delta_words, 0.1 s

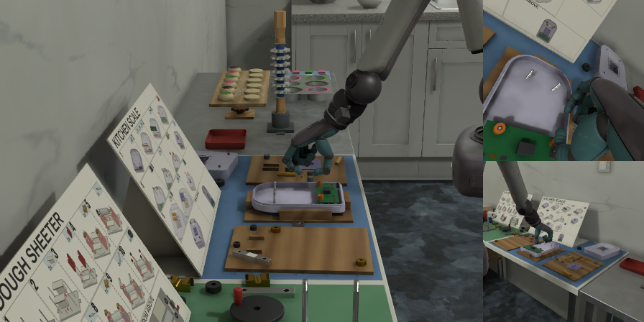R 135 581 1565, 0 100 0, -96 0 27, 13, tips 17 27 106, 17 67 107, 7 44 74, -10 40 66, -21 39 59. Base. Camera 641, -1 33 94, 100 2 0

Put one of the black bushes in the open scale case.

R left 33 down 1 near 42 ccw 9 open 1t500500501i500500500m500500500r500500500l500500500 B500500500
